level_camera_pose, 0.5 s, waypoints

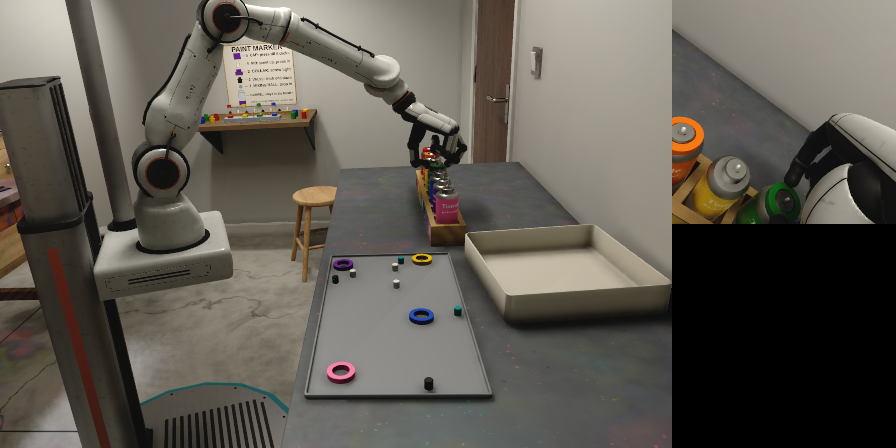R 250 395 1399, 4 100 0, 100 -4 -7, 20, tips 24 38 154, 24 95 156, 9 64 89, -14 61 79, -32 60 72. Base. Camera 517, -2 36 93, 100 6 0
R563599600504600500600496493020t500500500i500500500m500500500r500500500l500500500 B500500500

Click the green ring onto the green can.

R562599600503600500600497493023t500498500i500502500l501500500
